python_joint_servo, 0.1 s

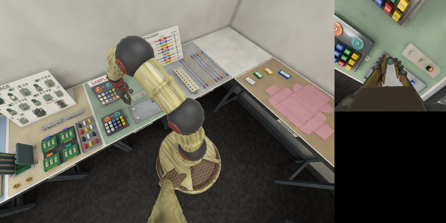R joints -9 20 33 86 -1 41 -23, 612 88 90, 0 -1 -100, 54 -84 1, 22. Torso joints 264. Camera 28 153 885, 35 -28 -89, -62 -79 0
arm.servo_j([-0.152, 0.351, 0.579, 1.497, -0.010, 0.713, -0.406])
arm.gripper.move(0.022)
torso.move(0.264)

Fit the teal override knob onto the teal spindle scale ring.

arm.servo_j([-0.251, 0.360, 0.576, 1.486, -0.002, 0.714, -0.007])
arm.gripper.move(0.016)
